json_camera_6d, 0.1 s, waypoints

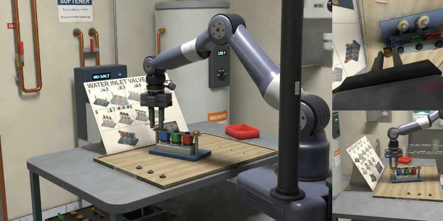R -34 55 1758, 2 98 19, 88 7 -47, 26. Base. Camera 501, -2 -98 -19
{"arm": {"position": [-0.034, 0.055, 1.758], "rotation": [0.475, -0.175, 0.863, 0.880, 0.067, -0.471], "gripper": 0.026}, "base": [0.000, 0.000, 0.000]}

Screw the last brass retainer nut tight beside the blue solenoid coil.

{"arm": {"position": [-0.035, 0.055, 1.757], "rotation": [0.469, -0.177, 0.866, 0.883, 0.066, -0.465], "gripper": 0.032}, "base": [0.000, 0.000, 0.000]}
